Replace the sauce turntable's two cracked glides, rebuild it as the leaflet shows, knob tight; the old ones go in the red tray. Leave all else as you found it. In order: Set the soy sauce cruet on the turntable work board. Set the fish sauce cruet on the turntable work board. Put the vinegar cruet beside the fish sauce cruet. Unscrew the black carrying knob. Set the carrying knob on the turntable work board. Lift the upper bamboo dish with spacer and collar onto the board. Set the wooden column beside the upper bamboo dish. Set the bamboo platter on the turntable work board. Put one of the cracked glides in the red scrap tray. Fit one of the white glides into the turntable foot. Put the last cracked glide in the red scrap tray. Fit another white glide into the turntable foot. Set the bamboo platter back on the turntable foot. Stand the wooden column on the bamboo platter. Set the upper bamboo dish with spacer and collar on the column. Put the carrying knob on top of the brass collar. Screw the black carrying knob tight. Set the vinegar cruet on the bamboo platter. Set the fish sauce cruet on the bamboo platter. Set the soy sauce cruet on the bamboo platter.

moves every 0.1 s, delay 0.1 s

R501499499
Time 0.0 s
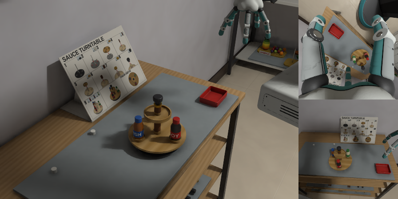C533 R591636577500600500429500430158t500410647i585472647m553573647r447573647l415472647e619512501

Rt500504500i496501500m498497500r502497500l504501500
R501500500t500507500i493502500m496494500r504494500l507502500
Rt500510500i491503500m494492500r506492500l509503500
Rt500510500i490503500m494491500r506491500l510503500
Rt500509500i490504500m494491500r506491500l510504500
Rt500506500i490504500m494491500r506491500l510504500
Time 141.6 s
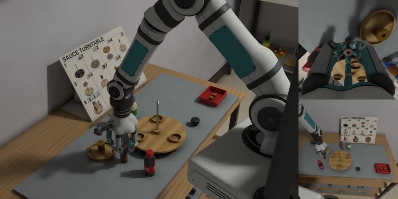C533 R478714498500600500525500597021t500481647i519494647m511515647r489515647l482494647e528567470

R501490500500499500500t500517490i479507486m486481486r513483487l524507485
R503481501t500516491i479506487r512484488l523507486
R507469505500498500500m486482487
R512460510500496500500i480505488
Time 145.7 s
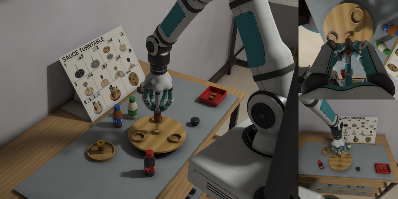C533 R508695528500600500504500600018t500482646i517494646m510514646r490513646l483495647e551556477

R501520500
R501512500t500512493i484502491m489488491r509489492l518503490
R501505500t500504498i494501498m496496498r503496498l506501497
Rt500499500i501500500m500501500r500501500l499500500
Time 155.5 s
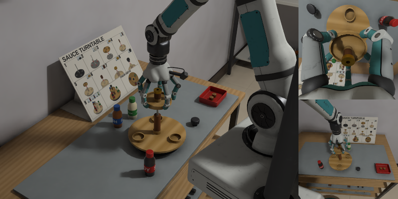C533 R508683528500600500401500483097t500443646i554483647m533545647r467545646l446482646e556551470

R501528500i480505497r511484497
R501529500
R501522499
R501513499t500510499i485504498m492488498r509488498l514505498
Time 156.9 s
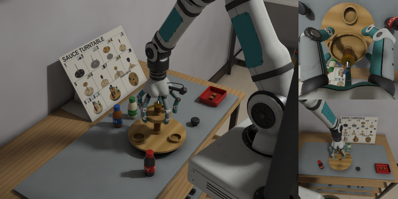C533 R508696528501600500401500483115t500434647i563480647m539553647r461553647l438480647e551556477

hold
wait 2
R501490500
R501478500
R501467499
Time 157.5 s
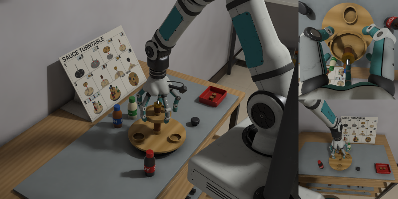C533 R508692528500600500401500483115t500434647i563480647m539553647r462553647l438480646e552554475

R502460499
R502458501500495500500
R505461503500491500500t500503500i499500500m499499500r501499500l502501500
R511472506500489500500t500506500i495502500m497496500r503496500l505502500
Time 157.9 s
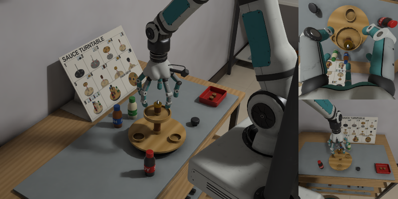C533 R509675528500600500403500476115t500435647i563480647m539553647r462553647l438480646e560549467

R518484510499487500500t500510500i492503500m495493500r505493500l509503500
R525499515499485500500t500510500i490503500m494491500r506491500l511503500
R529512518500484500500i489503500m493491500r507490500l511503500
R530522518500483500500t500506500i489504500m493491500r507490500l511503500
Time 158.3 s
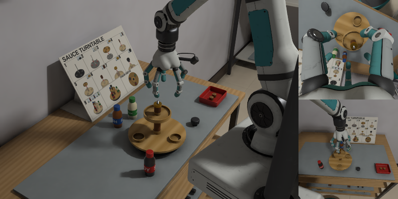C533 R518674534500600500410500456094t500445647i553483647m533545647r468545647l448483646e563548468

R529526517500482500500t500507500i489504500m493490500r507490500l511504500
R528528516501482500500t500510500i489504500m493490500r507490500l511504500
R527529515501482500500t500511500i488504500m493490500r507490500l511504500
R526530515501482500500t500512500i488504500m493490500r507490500l511504500
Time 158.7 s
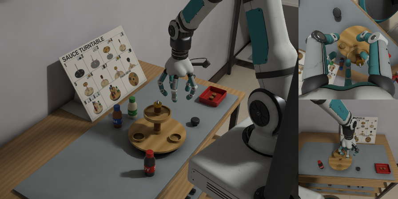C533 R530686542500600499426499433069t500455647i540487647m525534647r476533647l461487647e563552477

R526530515501482500500t500511500i489503500m494491500r504494500l510503500
R525531514500482500500i495501500m497495500r503496500l505501500
R524531513500482500500t500505500i496501500m497497500r503497500l504501500
R523531513501482500500t500502499i496501499m497497499r503497499l503501499
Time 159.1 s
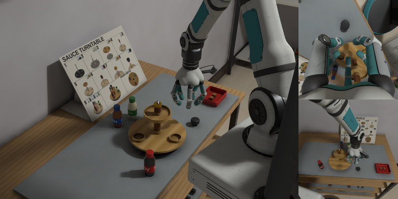C533 R541700548500600499446499416050t500466647i531490647m519526647r480527647l469490647e564558489

R521529513501483500500t500506498i490503497m494492497r506492497l509503497
R517522509501487499500t500501499i498501499m499498499r501499499l501500499
R511514505501492499500t500505499i494502498m496495498r504495498l506502498
R505507502501496500500t500499501i504499501m503504501r498503501l496499501
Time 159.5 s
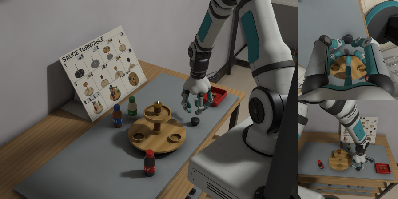C533 R548710553500600500464500407040t500470645i526492645m516522645r484523645l474491645e565564497

Rl497499501
Rr497503502l496499502
hold
hold
hold
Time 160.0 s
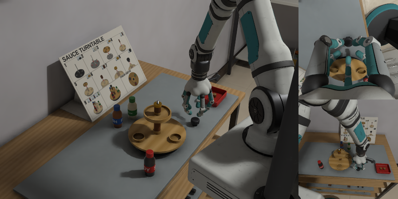C533 R548711553500600500465500406046t500469646i529491646m518525646r482525647l471491647e565565497

R501506499
R501514499
R501522499
R501524499
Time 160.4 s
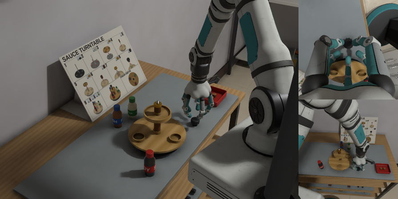C533 R548717553500600500465500406046t500469646i529491646m518525646r482525647l471491647e564568500

R501520498
R501512499t500501501i500500501m500499501r501498500l502500500
R500506499t500504501i496501501m498497501r503496500l505501500
R500503499t500505500r503496500
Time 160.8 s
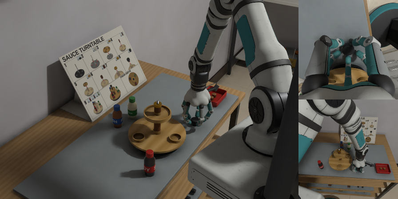C533 R548723553500600500465500406044t500470647i529491647m518525647r482524647l472491647e563572504

Rt500506500i495502500m496495500r504496500l505502500
Rt500506500i494502500m496495500r504495500l505502500
Rt500506500i494502500m496495500l505502500
Ri494502500m496495500r503495500l505502500
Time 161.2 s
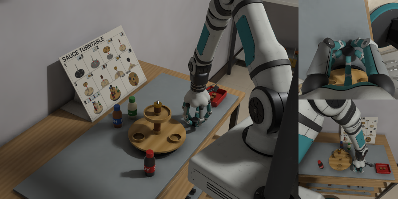C533 R548724553500600500465500406032t500476648i523492648m514520648r486520648l477492647e563573504

Rt500505498i494502497m496495497r503495497l505502497
R501500499t500510494i486505492m491488492r509487492l514504492
R500495499500499500500t500516490i478507486m487481486r514481486l522507486
R499486499500498500500t500517491i477507486m486480486r515480486l523507487
R496474496500494500500
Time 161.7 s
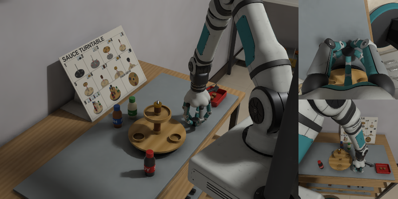C533 R548722553500600500466500406029t500478646i522493647m513519647r487519647l478493646e563571503

R490464492500489500500m487481487
R485457488500486501500l521508488
R482455486500484500500i478508487
R480456484500484500500
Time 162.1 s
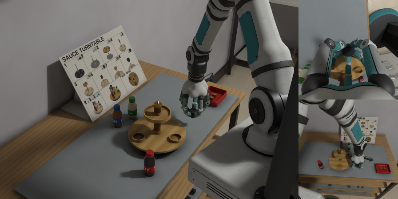C533 R543706549500600500482500402029t500478646i521493647m513519647r487519647l478493646e563560490

R478457483499484500500
R477458482499484500500
R475459481499484500500
R472463480499484500500
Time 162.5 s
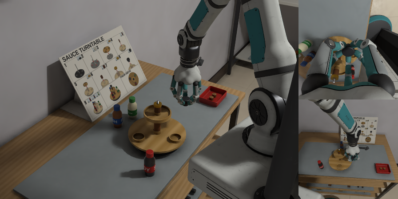C533 R533688542500600500507500400029t500478646i521493647m513519647r487519647l478493646e564551476

R468468479500484500500
R464475479500484501500
R462484480499485501500
R466492484499488500500
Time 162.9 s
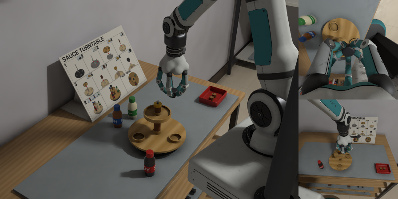C533 R518675532500600501531501405029t500478646i521493647m513519647r487519647l478493646e562548467

R475498488499491500500r513480486
R486500493500495501500
R496500497500498501500
hold
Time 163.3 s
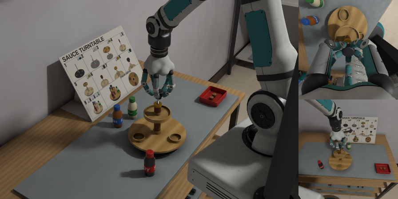C533 R508675528500600500542500409029t500478646i521493647m513519647r487518647l478493646e560548466

hold
R501500500
hold
R501500500
